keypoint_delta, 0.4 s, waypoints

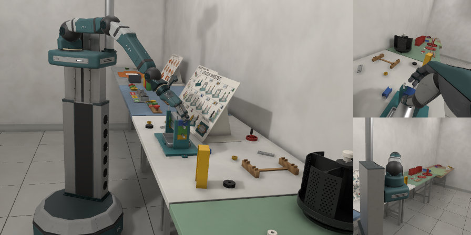R 57 381 1408, 51 85 12, 29 -4 -96, 38, tips 14 19 125, 21 72 125, 4 72 125. Base. Camera 1389, 2 26 96, 100 -6 0

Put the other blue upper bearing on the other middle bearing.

R490411497502495506494504513t500503500i500500500m500500500 B500500500
